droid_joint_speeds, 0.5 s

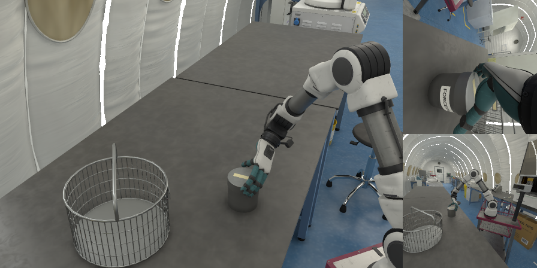R joints 80 33 -7 109 -128 -77 -22, 475 -565 91, 63 -23 -75, 34 94 -1, 96, tips 15 -29 113, 21 122 113, 4 123 115, -12 123 111. Camera 939 283 831, -30 -80 -51, -94 34 1

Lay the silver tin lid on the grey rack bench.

[-0.03, -0.01, -0.01, -0.02, -0.03, -0.01, 0.08, 0.00, 0.000, 0.008, 0.006, 0.002, -0.011, 0.009, 0.001, -0.011, 0.008, 0.000, -0.008, 0.008]
